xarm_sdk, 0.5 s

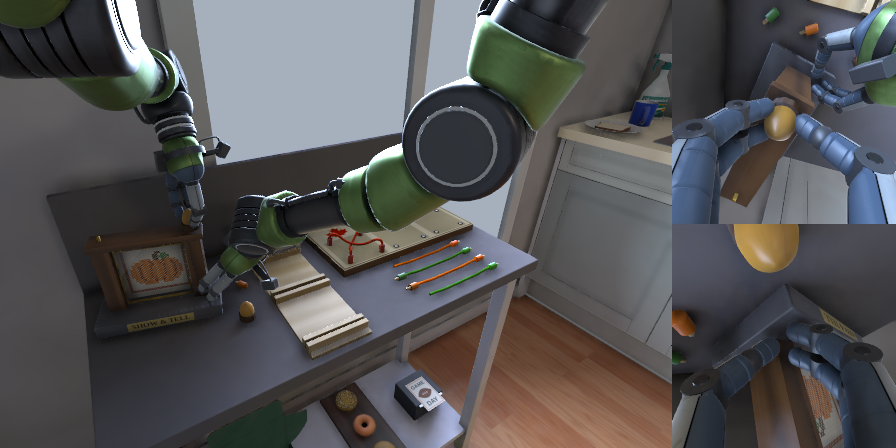R 586 13 47, 39 49 -78, -61 77 18, 6, tips 0 -12 145, 12 11 147, -12 11 146. L 624 24 194, 15 2 -99, -98 -12 -15, 16, tips 0 16 144, 12 -16 146, -12 -18 146. Base. Camera -40 125 518, 75 -46 -48, -52 -85 1
right.set_servo_cartesian([586.1, 13.3, 47.0, 167.2, 36.7, -149.6])
right.set_gripper_position(40)
right.move_thumb(0.0, -12.3, 145.1)
right.move_index(11.5, 11.0, 147.0)
right.move_middle(-11.5, 10.6, 146.2)
left.set_servo_cartesian([623.5, 24.4, 193.5, -171.3, 0.3, -82.7])
left.set_gripper_position(109)
left.move_thumb(0.0, 16.1, 143.9)
left.move_index(11.5, -16.4, 145.9)
left.move_middle(-11.5, -17.9, 146.3)
base.move(0.0, 0.0, 0.0)

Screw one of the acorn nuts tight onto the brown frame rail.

right.set_servo_cartesian([583.7, 12.3, 37.9, 167.7, 36.3, -149.4])
right.set_gripper_position(71)
right.move_thumb(0.0, -12.5, 145.2)
right.move_index(11.5, 18.2, 151.4)
right.move_middle(-11.5, 11.0, 146.2)
left.set_servo_cartesian([625.1, 25.7, 192.8, -171.0, 0.3, -100.7])
left.set_gripper_position(9)
left.move_thumb(0.0, -8.9, 130.9)
left.move_index(11.5, 3.8, 136.9)
left.move_middle(-11.5, 5.4, 136.3)
